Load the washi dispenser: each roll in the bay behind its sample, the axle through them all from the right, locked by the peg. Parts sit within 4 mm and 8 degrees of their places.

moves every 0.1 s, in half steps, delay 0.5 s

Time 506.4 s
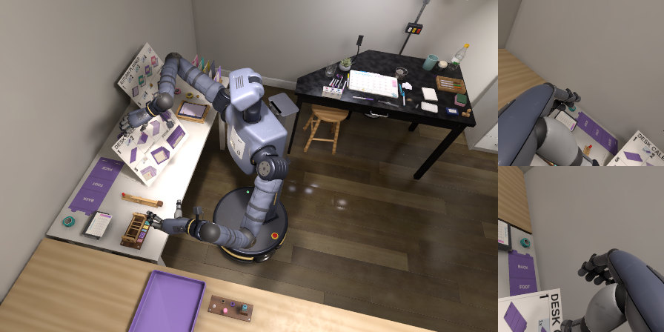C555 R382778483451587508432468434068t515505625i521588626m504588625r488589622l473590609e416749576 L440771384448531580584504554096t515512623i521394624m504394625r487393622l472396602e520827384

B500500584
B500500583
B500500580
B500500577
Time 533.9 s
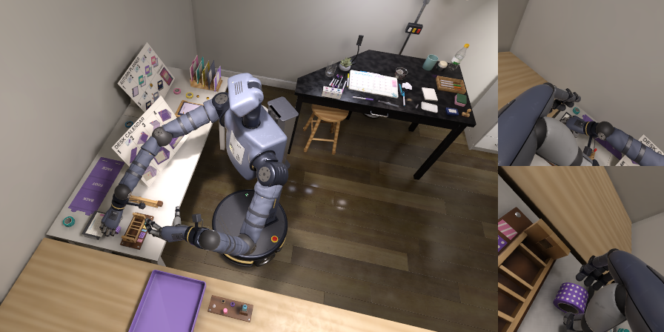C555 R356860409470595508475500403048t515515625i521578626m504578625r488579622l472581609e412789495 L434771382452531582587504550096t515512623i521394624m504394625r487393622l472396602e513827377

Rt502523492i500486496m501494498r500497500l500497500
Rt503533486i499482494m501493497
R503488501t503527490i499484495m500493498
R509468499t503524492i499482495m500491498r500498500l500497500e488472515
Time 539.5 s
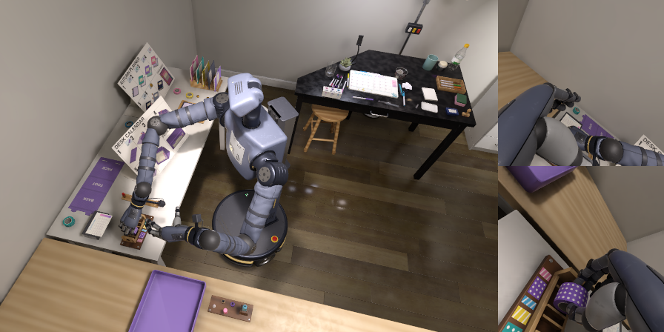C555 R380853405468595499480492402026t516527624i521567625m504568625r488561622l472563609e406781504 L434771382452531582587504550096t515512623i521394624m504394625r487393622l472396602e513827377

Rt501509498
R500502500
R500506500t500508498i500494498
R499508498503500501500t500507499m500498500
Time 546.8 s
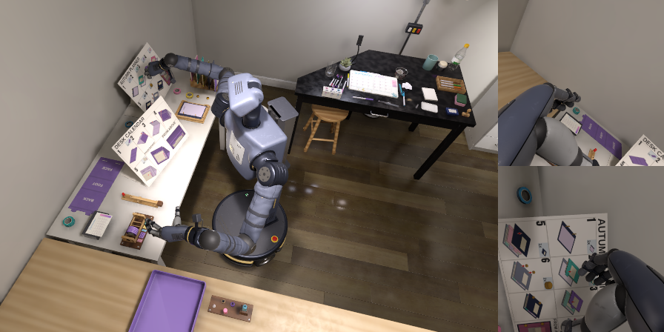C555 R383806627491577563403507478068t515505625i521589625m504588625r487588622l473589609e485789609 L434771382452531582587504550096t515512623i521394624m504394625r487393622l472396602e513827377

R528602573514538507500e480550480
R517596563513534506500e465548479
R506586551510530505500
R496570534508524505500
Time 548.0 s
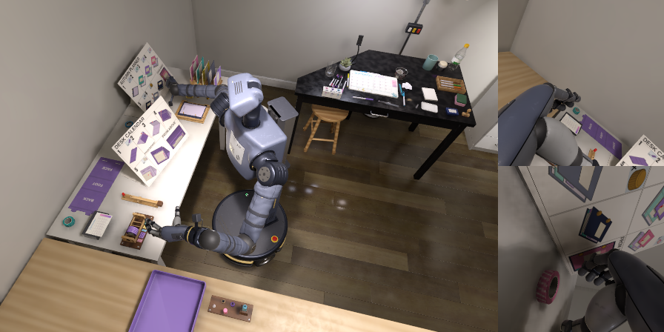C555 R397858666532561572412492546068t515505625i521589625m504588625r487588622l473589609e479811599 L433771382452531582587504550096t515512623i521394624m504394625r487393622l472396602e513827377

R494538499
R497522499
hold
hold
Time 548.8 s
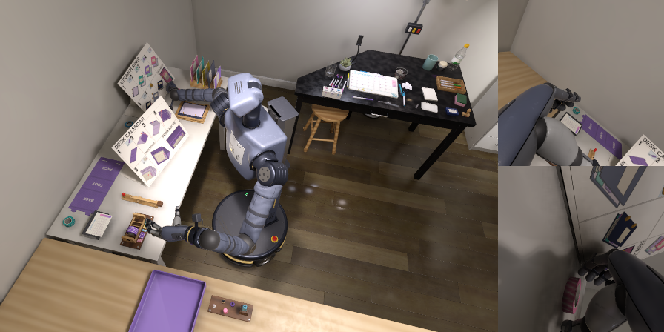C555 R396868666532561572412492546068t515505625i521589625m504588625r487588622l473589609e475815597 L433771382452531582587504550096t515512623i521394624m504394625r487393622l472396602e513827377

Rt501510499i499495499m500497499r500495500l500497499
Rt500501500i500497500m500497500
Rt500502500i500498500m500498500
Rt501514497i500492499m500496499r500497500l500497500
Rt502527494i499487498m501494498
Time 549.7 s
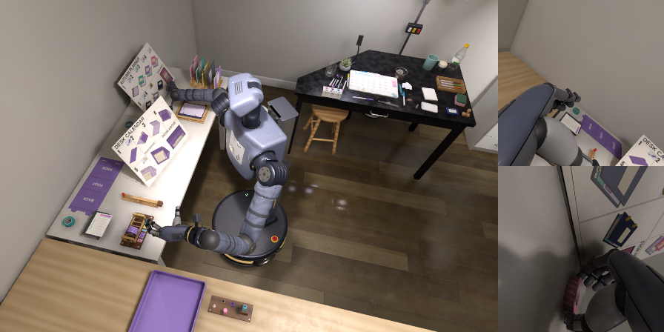C555 R396868666532561572412492546047t515516625i521578626m504578626r488577622l473579609e475815597 L434771382452531582587504550096t515512623i521394624m504394625r487393622l472396602e513827377

R500462500t501502500i500491499m500502500
R500482500t501501500i500493499m500503500
R500496500t501502500i500495500
Rt500502500
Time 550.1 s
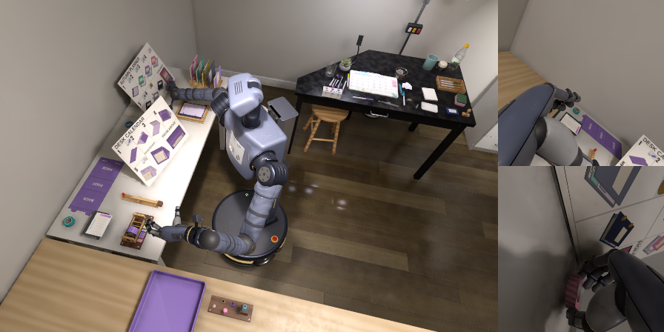C555 R396864666532561572412492546039t515522624i521581625m504571624r488573622l473574609e476813598 L433771382452531582587504550096t515512623i521394624m504394625r487393622l472396602e513827377

Rt500502500i499497500
R495486496495500503500t500502500m500501501
R489464490484498508500t500502500
R480434480472496511500i500498500e510480512
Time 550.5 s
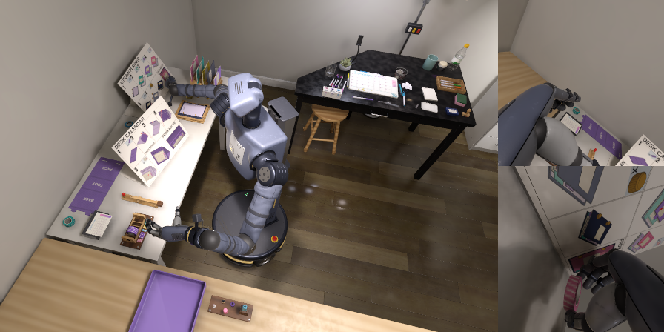C555 R396858666532561572412492546042t515518624i521579625m504573624r488571622l473573609e477811600 L434771382452531582587504550096t515512623i521394624m504394625r487393622l472396602e513827377

R473408470464494514500t500502500e507474515
R470392460466492514500e499474513
R471386452472494511500t500501500e489472512
R473386446475496509500e480472510
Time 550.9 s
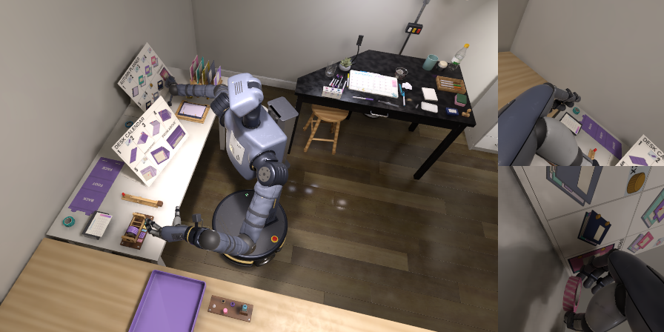C555 R395857665532562572412492546045t515517625i521578626m504575625r488571622l473573609e478810600 L434771382452531582587504550096t515512623i521394624m504394625r487393622l472396602e513827377

R475386442481498507500e470472509
R478388440486498504500e467472507
R479390437491498504500e459468507
R478388436492500503500e454462506
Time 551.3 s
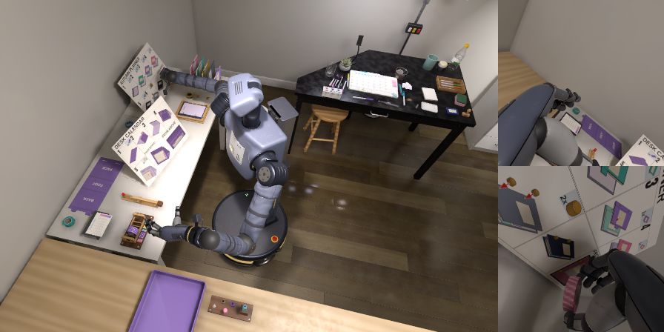C555 R389837657521581555410494544045t515517625i521578626m504575626r488571622l473573609e478804603 L434771382452531582587504550096t515512623i521394624m504394625r487393622l472396602e513827377

R480390435494500502500e448456505
R482392431494500502500e446454501
R485398424494500502500e447452498
R488404418492500503500e447452496
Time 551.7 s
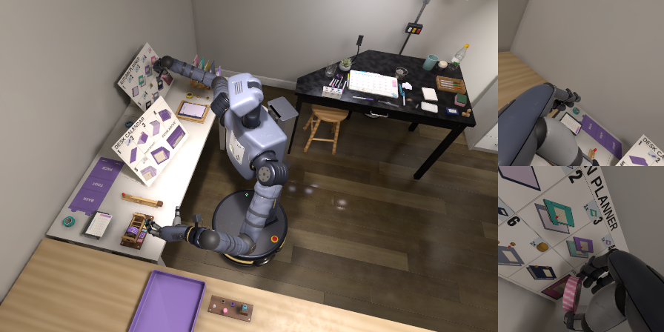C555 R384816646516588545410495542045t515516625i521578626m504575626r488571622l473573609e474800604 L434771382452531582587504550096t515512623i521394624m504394625r487393622l472396602e513827377

R491412408489498505500e447454491
R496424398484498505500
R501440390481498507500
R507458384478496507500
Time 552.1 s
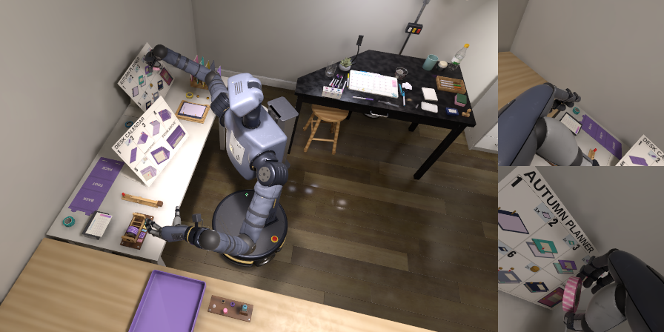C555 R380793632514590540409495542045t515516625i521578626m504575626r488571622l473573609e464791605 L434771382452531582587504550096t515512623i521394624m504394625r487393622l472396602e513827377

R511474379475496509500
R514492377472496511500
R517508378470494512500
R520522380469494511500e500510500
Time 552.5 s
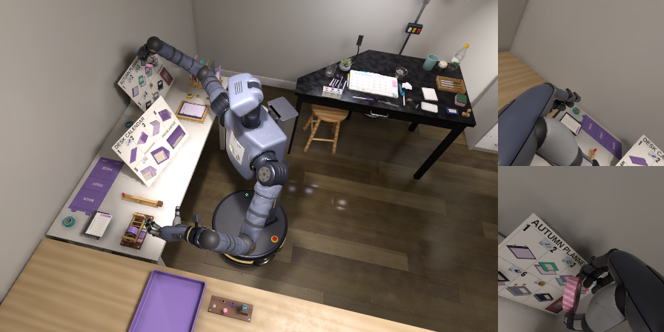C555 R378774612510594533409495541045t515516625i521578626m504575626r488571622l473573609e453781604 L433771382452531582587504550096t515512623i521394624m504394625r487393622l472396602e513827377

R524532382467494512500e506512501
R525540384467494512500
R528550387467494512500
R526556388467494512500
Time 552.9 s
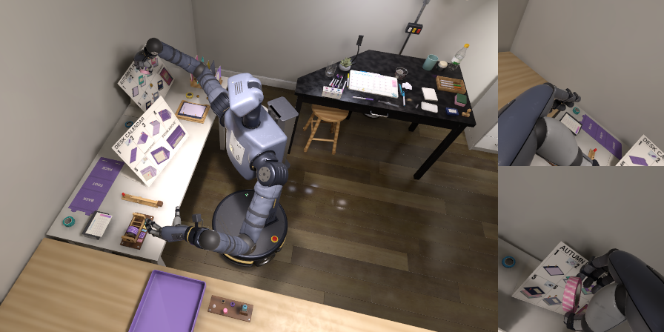C555 R380768586502599517408495539045t515516625i521578626m504575626r488571622l473573609e449776603 L434771382452531582587504550096t515512623i521394624m504394625r487393622l472396602e513827377

R524560389467494512500
R513562390467494512500e508516502
R496564391469494511500
R484562389470496509500
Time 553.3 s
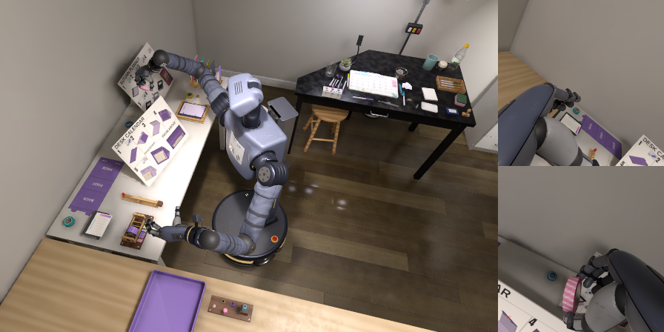C555 R384774560493600495407495536045t515516625i521578626m504575626r488571622l473573609e449777603 L433771382452531582587504550096t515512623i521394624m504394625r487393622l472396602e513827377

R478562388475496509500
R480560387478496510500
R488558384481496507500
R501556383484496505500
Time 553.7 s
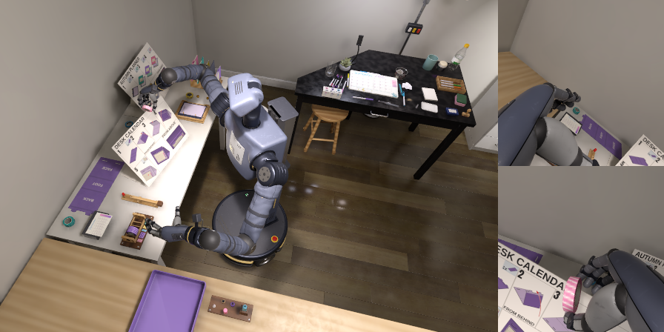C555 R388786536485595473406494533045t515516625i521578626m504575626r488571622l473573609e452780604 L434771382452531582587504550096t515512623i521394624m504394625r487393622l472396602e513827377

R514554384487498506500e401448416
R528556385491498504500e398462397
R543560389e400472377
R540558391502500499500e405492363
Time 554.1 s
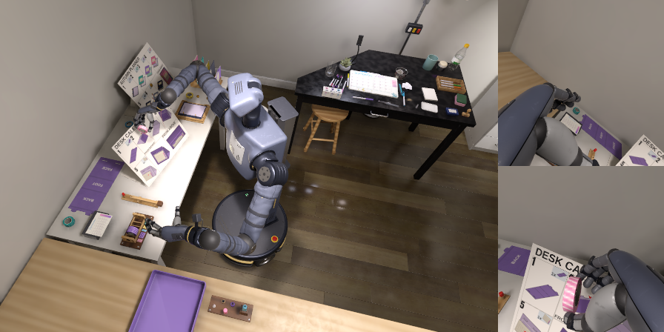C555 R384798512480588457405494532045t515516625i521578626m504575626r488571622l473573609e444771600 L434771382452531582587504550096t515512623i521394624m504394625r487393622l472396602e513827377

R529558389508502495500e417508344
R508558386516504492500
R486552385525504491500
R471546388530504488500
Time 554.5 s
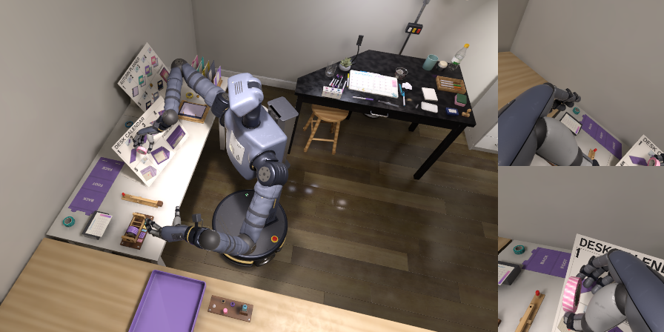C555 R387810487478583449405493531045t515516625i521578626m504575626r488571622l473573609e423759583 L434771382452531582587504550096t515512623i521394624m504394625r487393622l472396602e513827377

R464542392532504487500e492506351
R461540392530506488500e506510354
R458538389527504490500e518522358
R455538389519502493500e528530373
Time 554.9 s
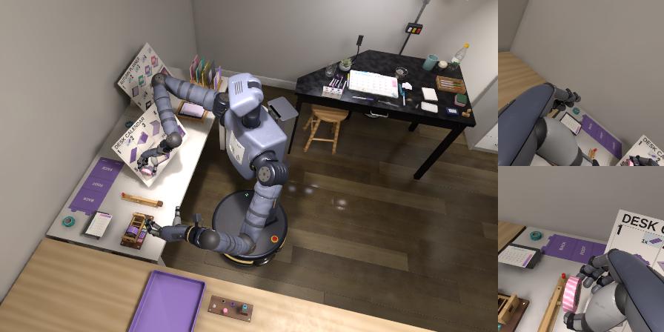C555 R392823464479587454405494532045t515516625i521578626m504575626r488571622l473573609e405759551 L434771382452531582587504550096t515512623i521394624m504394625r487393622l472396602e513827377

R451534386e535538385
R461524413498500501500e530536417
R481510460
hold
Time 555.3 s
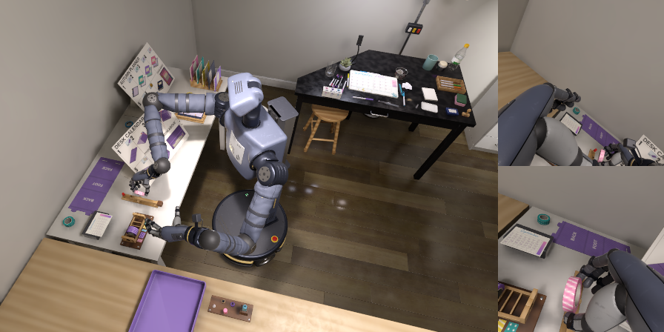C555 R385833441486596476406495534045t515516625i521578626m504575626r488571622l473573609e403761518 L434771382452531582587504550096t515512623i521394624m504394625r487393622l472396602e513827377

R496496505
hold
R494508480487498506500
R489522445468494513500
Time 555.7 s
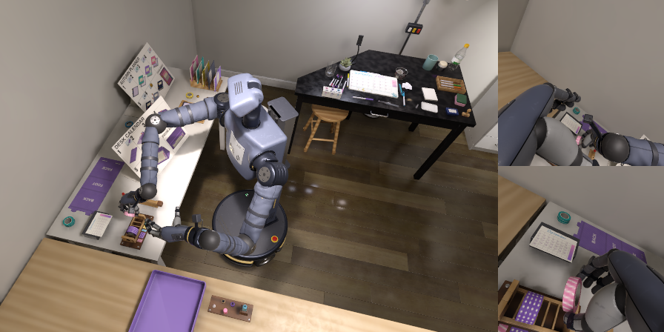C555 R376841417490598484406496535045t515516625i521578626m504575626r488571622l473573609e410769493 L433771382452531582587504550096t515512623i521394624m504394625r487393622l472396602e513827377

R493532433455492519500
R504532447454492520500
R513528468460492516500e497548514
R514524481468494513500e498554523
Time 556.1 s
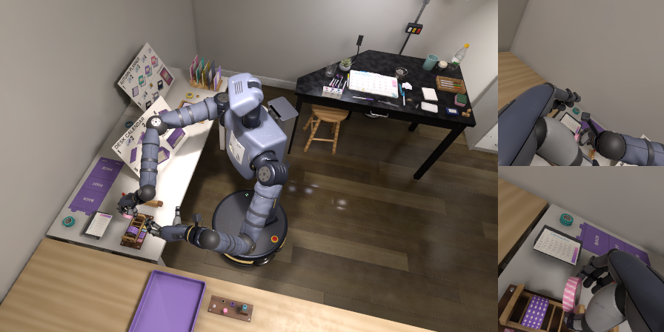C555 R376840418490598483406496535045t515516625i521578626m504575626r488571622l473573609e410769493 L434771383452531582587504550096t515512623i521394624m504394625r487393622l472396602e513827377

R512516490479496509500e500544522
R507506496491498504500
hold
hold
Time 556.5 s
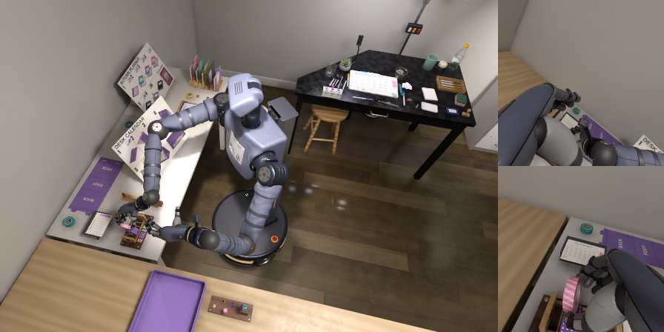C555 R374846405480588457405494532045t515516625i521578626m504575626r488571622l473573609e410777493 L434771382452531582587504550096t515512623i521394624m504394625r487393622l472396602e513827377

R500500500
Rm500513500r500513500l502503501
Rm500517502r501517501l502513499
Rm500517501r500517501l501515498
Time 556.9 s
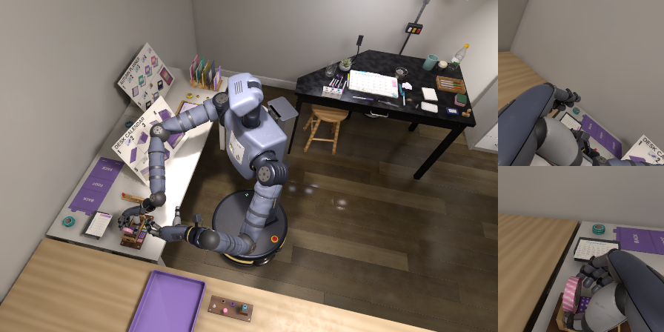C555 R376849402476579443405493530045t515516625i521578626m504575626r488571622l473573609e410785496 L433771382452531582587504550096t515512623i521394624m504394625r487393622l472396602e513827377

Rm500517500r499517499l498514497
Rm500517498r498517498l495513496
Rm500517497r498517497l495513495
Rm500517496r498517495l495513494
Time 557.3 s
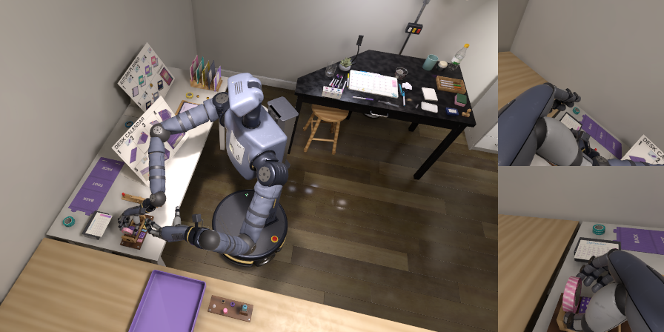C555 R376849402476579443405493530049t515516625i521578626m504583626r488579622l474576610e410785496 L434771382452531582587504550096t515512623i521394624m504394625r487393622l472396602e513827377

Rm500517495r498516494l496513493
Rm500517493r499516493l496512492
Rm500516492r499515491l497512491
hold
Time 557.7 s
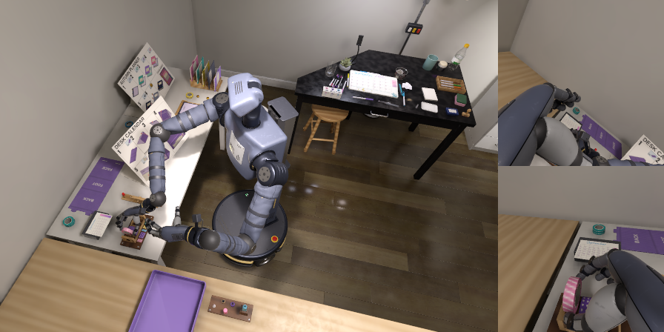C555 R376849402476579443405493530062t515516625i521578626m504609625r486604621l470597605e410785496 L434771382452531582587504550096t515512623i521394624m504394625r487393622l472396602e513827377

hold
hold
R496502500495500496500
R494506502491500494500e497520514
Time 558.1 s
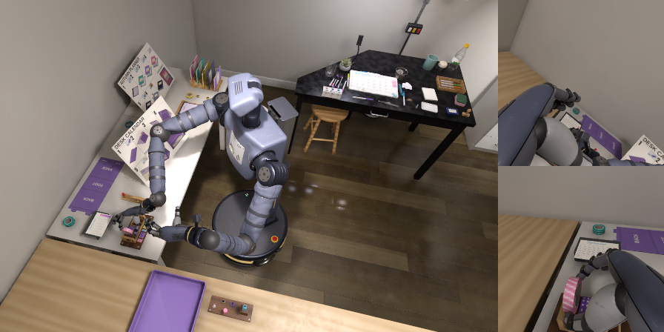C555 R376849402476579443405493530072t515516625i521578626m504628619r484623614l466612596e410785496 L434771382452531582587504550096t515512623i521394624m504394625r487393622l472396602e513827377

R494524502492500495500e503538515
R497542499e512550507
R499540498e514546503
R501528497e511530498
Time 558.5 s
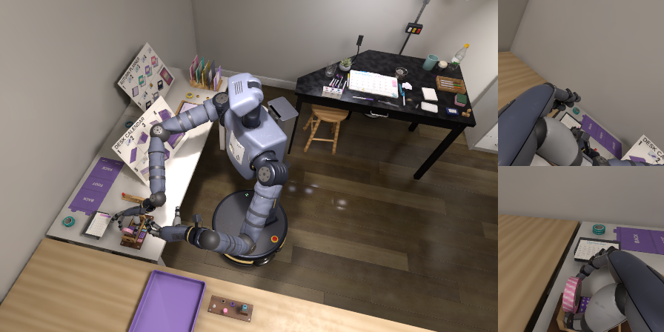C555 R376849401477578442405494530076t515516625i521578626m504636615r484630609l464618591e410785496 L434771382452531582587504550096t515512623i521394624m504394625r487393622l472396602e513827377

R501516497500500500500e507516500
R502510499
hold
R500502500
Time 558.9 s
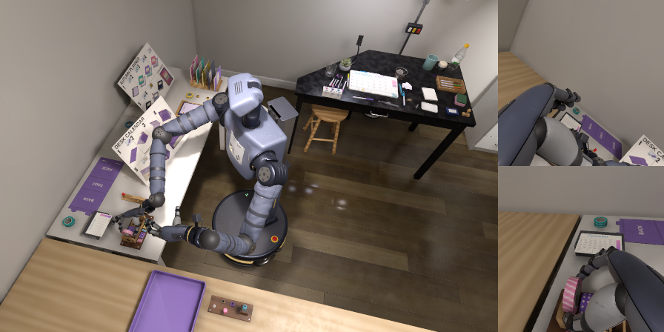C555 R375855401479577440405497530076t515516625i521578626m504636615r484630609l464618591e411792498 L433771382452531582587504550096t515512623i521394624m504394625r487393622l472396602e513827377

R500500500
hold
hold
R501500502
